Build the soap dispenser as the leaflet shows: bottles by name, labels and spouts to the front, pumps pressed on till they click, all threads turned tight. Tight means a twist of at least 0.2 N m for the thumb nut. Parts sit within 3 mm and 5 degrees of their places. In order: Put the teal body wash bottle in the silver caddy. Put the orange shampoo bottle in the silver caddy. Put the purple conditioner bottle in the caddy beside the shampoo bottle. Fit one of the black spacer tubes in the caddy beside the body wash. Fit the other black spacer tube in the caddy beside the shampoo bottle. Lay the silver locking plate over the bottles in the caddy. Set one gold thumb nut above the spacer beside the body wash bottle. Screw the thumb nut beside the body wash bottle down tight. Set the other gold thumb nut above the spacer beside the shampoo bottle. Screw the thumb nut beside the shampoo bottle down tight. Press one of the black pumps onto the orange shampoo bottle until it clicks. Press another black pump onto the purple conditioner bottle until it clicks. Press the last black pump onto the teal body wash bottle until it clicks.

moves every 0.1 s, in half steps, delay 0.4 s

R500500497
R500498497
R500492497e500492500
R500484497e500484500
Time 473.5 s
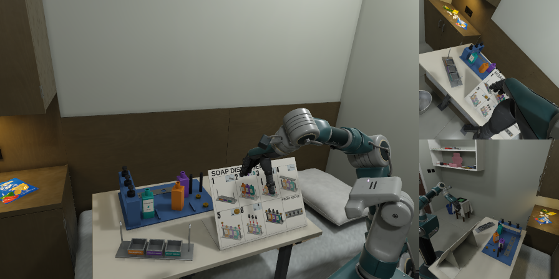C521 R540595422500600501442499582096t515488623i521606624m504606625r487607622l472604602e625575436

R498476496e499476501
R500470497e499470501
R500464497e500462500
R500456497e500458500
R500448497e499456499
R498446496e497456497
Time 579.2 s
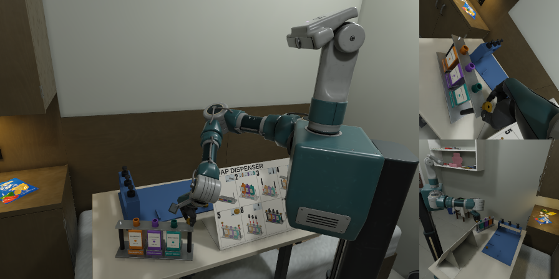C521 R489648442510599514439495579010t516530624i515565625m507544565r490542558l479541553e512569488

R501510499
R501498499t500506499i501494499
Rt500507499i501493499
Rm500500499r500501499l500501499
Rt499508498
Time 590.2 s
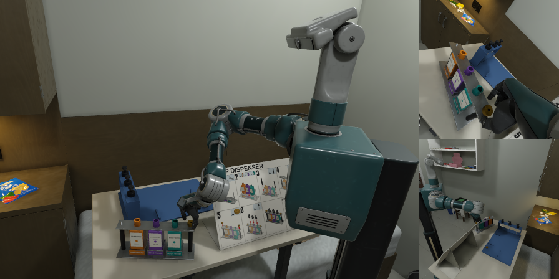C521 R489650442497600505439495579024t514520624i515574626m507544574r490540566l479539560e518572494

R507498498
R509498503
R489500506
R466500509
R459500516
R471500525e513484515
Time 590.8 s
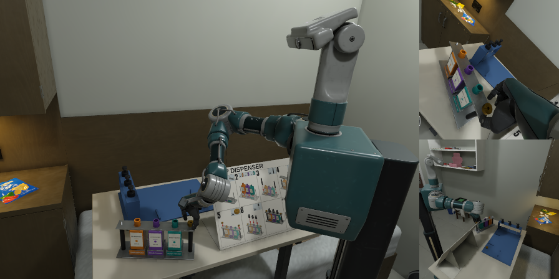C521 R490649443497600505439495579024t515520624i515574626m507544574r490540566l479539560e518572495

R491498536t500504500
R509498537t498506500
R529500528t496507500
R543502516
R547504495t489505500
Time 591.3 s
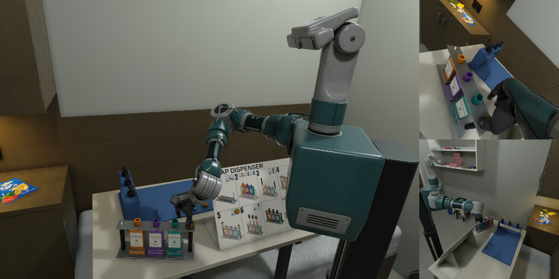C521 R483649448497600504439495579028t519516625i515574626m507544574r490540566l479539560e520569497

R542504479t484500500
R526504464t482491501e475510477
R507504455t481482502e467506468
R488506461t483475504
R474508475t488468505
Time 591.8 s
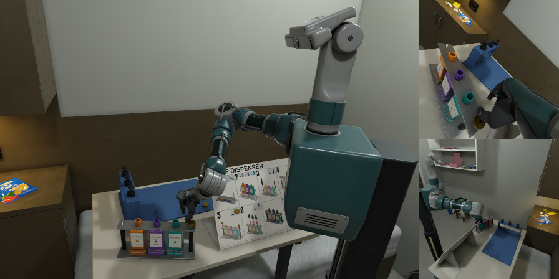C521 R488649450496600505440494580007t524537621i515574626m507544574r490540566l479539560e524570500

R474508498t493464505
R481510515t500462505
R498512528t504464503
R515514531t507467502
R536518523t507472501
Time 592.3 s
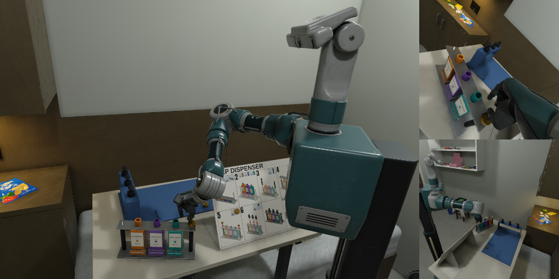C521 R484648445496600505439494579009t503535620i515574626m507544574r490540566l479539560e519570496

R547520509t506477500e516510512
R551522488t501480500e499512499
R543522469t496480500
R524522457t494481500
R506522456t494483500
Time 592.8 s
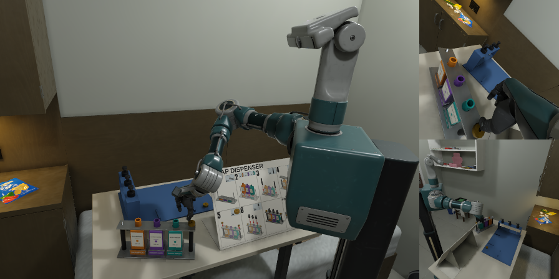C521 R485647452496600504440495580028t519516624i515574626m507544574r490540566l479539560e525568502

R488522463
R478520476t500477501
R474520495t506476501
R479520513t511478501
R494520527t514482502e517500517
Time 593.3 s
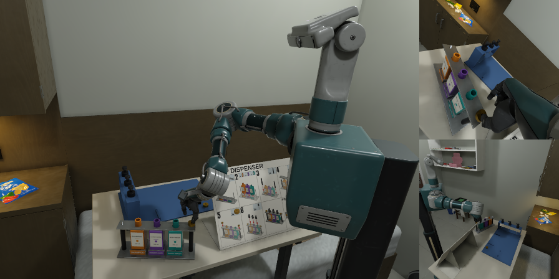C521 R487647446497600504440495580021t508523623i515574626m507544574r490540566l479539560e520570497

R511520529t518490502e520496519
R530520521t520498502e519506515
R541520509t517505501
R544520489t511509501
R536520474t505509501
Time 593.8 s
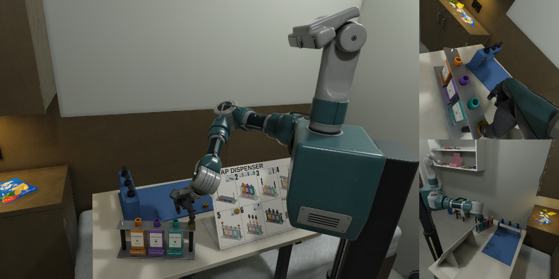C521 R483647450498600503439496579041t508503624i515574626m507544574r490540566l479539560e523567500

R519522463t502506501
R505522460t501501501
R502522466t499495501
R506520473t500490501
R508518480t501485502
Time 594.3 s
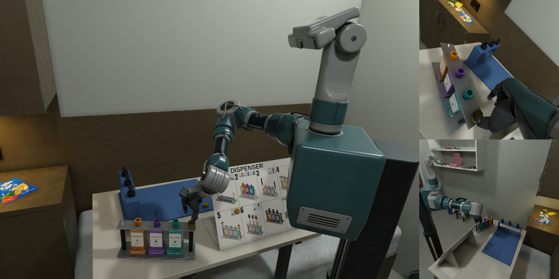C521 R490647448497600503439496579021t522523624i515574626m507544574r490540566l479539560e523569500

Rt502481503
Rt502477504
Rt503475504
Rt503472504
Rt503470504
